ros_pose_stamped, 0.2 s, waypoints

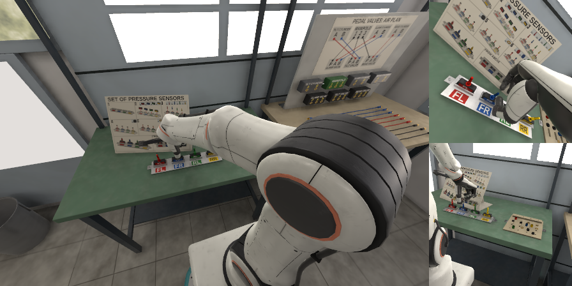R 560 153 935, 4 -1 -100, 100 -8 4, 9, tips 25 45 154, 25 89 157, 9 62 105, -14 57 94, -31 55 84. Base. Camera 19 133 1492, 68 -21 -70, -30 -95 0
pose: {position: {x: 0.5595, y: 0.1530, z: 0.9349}, orientation: {x: 0.734, y: 0.679, z: 0.011, w: 0.014}}
gripper: {position: 0.0090}
thumb: {thumb_x: 0.0245, thumb_y: 0.0449, thumb_z: 0.1542}
index: {index_x: 0.0251, index_y: 0.0887, index_z: 0.1566}
middle: {middle_x: 0.0089, middle_y: 0.0617, middle_z: 0.1049}
ring: {ring_x: -0.0142, ring_y: 0.0568, ring_z: 0.0939}
little: {little_x: -0.0305, little_y: 0.0554, little_z: 0.0842}
base: {forward: 0.0000, left: 0.0000, turn_left: 0.000}

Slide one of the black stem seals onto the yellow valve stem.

pose: {position: {x: 0.5606, y: 0.1232, z: 0.9673}, orientation: {x: 0.766, y: 0.643, z: 0.007, w: 0.011}}
gripper: {position: 0.0092}
thumb: {thumb_x: 0.0238, thumb_y: 0.0448, thumb_z: 0.1535}
index: {index_x: 0.0249, index_y: 0.0879, index_z: 0.1560}
middle: {middle_x: 0.0089, middle_y: 0.0616, middle_z: 0.1051}
ring: {ring_x: -0.0142, ring_y: 0.0569, ring_z: 0.0940}
little: {little_x: -0.0302, little_y: 0.0554, little_z: 0.0843}
base: {forward: 0.0000, left: 0.0001, turn_left: 0.000}
